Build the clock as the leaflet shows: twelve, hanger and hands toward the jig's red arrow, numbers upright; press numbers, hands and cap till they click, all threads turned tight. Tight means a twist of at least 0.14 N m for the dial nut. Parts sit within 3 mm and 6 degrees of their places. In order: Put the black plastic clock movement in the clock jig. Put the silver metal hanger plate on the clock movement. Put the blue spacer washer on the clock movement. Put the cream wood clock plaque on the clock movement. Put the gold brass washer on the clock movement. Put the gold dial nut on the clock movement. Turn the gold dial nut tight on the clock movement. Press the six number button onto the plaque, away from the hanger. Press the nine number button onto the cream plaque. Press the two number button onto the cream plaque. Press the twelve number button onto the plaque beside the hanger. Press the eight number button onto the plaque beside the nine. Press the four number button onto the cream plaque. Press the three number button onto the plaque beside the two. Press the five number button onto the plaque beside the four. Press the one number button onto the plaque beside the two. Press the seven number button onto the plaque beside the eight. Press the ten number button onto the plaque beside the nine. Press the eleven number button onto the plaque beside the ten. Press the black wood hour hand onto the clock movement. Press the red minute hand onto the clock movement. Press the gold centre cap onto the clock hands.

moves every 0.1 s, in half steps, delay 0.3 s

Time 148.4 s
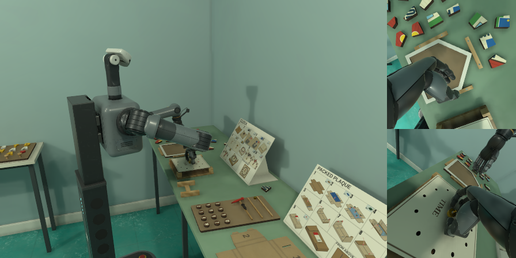C519 R486703671498600497453502588015t517524607i526568609m506544575r487540566e500624570 L475686740542571443529430435029t517476624i526431625m506430625r485430621e383643705

R492498501498398502500
R490498501498406500500
R492498499498422500500
R494498499498444500500e430480576
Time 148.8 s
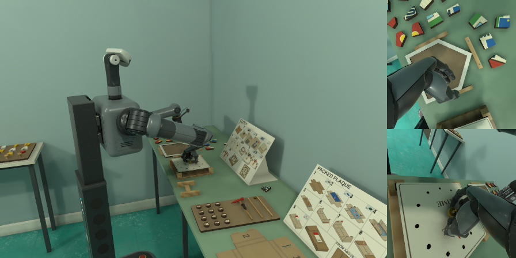C519 R485702671500600496407502536015t517524607i526568609m506544575r487540566e490625590 L475686740542571443529430434029t517476624i526431625m506430625r485430621e383643705

hold
hold
hold
R500500498500498500500
